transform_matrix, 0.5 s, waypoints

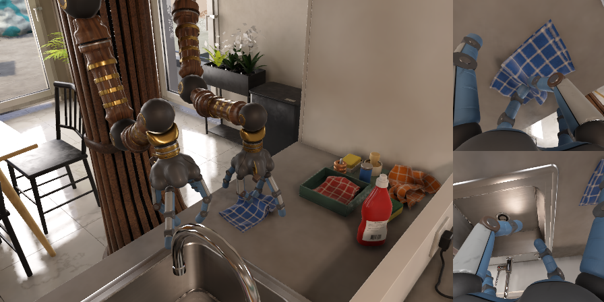R 645 -422 1049, 26 -2 -96, 84 49 22, 41, tips 0 -30 179, 146 0 158, 0 30 179, -146 0 158. L 662 -140 957, 0 0 -100, -10 -100 0, 0, tips 0 10 176, 116 0 177, 0 -9 175, -116 0 177. Base. Camera 1223 -991 1686, -54 69 -48, 80 60 -3
right matrix: -0.468 0.844 0.263 0.645 0.871 0.491 -0.023 -0.422 -0.148 0.218 -0.965 1.049; gripper: 0.041; thumb: 0.000 -0.030 0.179; index: 0.146 0.000 0.158; middle: 0.000 0.030 0.179; ring: -0.146 0.000 0.158
left matrix: 0.995 -0.097 -0.001 0.662 -0.097 -0.995 0.001 -0.140 -0.001 -0.001 -1.000 0.957; gripper: 0.000; thumb: 0.000 0.010 0.176; index: 0.116 0.000 0.177; middle: 0.000 -0.009 0.175; ring: -0.116 0.000 0.177
base: 0.000 0.000 0.000

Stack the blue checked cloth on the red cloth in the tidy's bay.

right thumb: 0.000 -0.031 0.179; index: 0.146 0.000 0.157; middle: -0.001 0.031 0.179; ring: -0.146 0.000 0.157
left matrix: 0.995 -0.097 0.030 0.667 -0.097 -0.995 -0.003 -0.141 0.030 0.000 -1.000 1.048; thumb: 0.000 -0.004 0.167; middle: 0.000 0.011 0.161
